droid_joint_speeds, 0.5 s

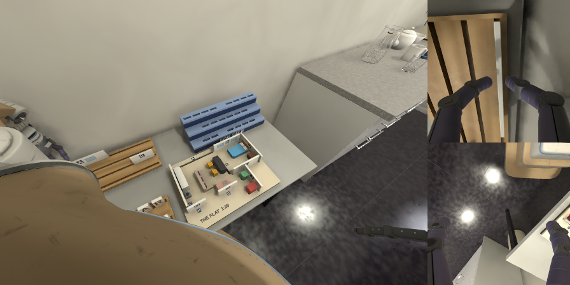R joints 128 49 -118 137 -74 18 84, 281 -301 280, 0 0 -100, 0 100 0, 126, tips 0 -74 146, 0 74 147. L joints 81 91 -144 44 -34 40 -56, 69 782 89, 1 2 -100, 53 85 2, 17, tips 0 17 146, 0 -16 146. Torso joints 556. Base. Head 29 52. Camera 82 38 659, 54 29 -79, 48 -88 0

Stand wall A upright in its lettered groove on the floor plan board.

[0.00, 0.00, 0.00, 0.00, 0.00, 0.00, 0.00, 0.00, 0.000, 0.000, 0.000, 0.000, 0.000, 0.000, -0.19, -0.13, -0.04, 0.15, 0.35, -0.08, 0.42, 0.86, 0.000, 0.000, 0.000, 0.000, 0.000, 0.000, 0.000, 0.000, 0.000, 0.000, 0.00, 0.00]
